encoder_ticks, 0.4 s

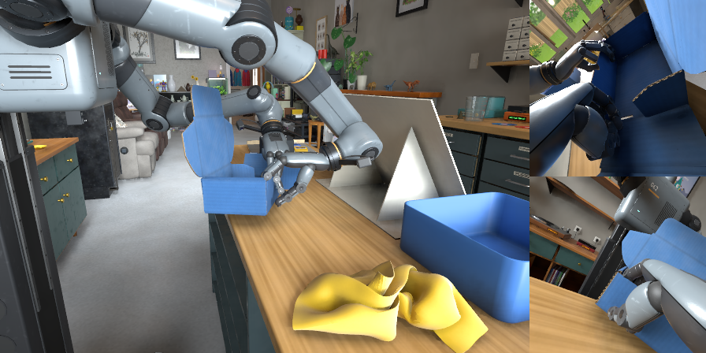R joints 83 14 -121 38 166 -114 -135, 449 -115 860, -55 -4 -84, -81 25 52, 19, tips 17 36 123, 27 80 126, 6 64 126, -11 24 106. L joints 23 34 -29 101 77 -77 -56, 502 86 835, 0 -10 -99, 7 99 -10, 0, tips 14 -48 104, 24 -47 107, 6 -42 72, -13 -40 66. Torso joints 675. Base. Camera 250 -754 1096, 25 93 -27, 96 -27 -1
2987,2210,674,2480,3936,748,507,19,17,36,123,27,80,126,6,64,126,-11,24,106,2304,2437,1720,3203,2922,1169,1407,0,14,-48,104,24,-47,107,6,-42,72,-13,-40,66,675,0,0,2048

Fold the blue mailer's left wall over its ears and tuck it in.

2962,2257,745,2525,3870,814,526,4,17,36,123,25,58,124,6,59,124,-13,55,121,2312,2426,1704,3179,2911,1176,1405,0,17,-43,107,24,-51,108,6,-44,74,-13,-40,66,676,0,0,2048
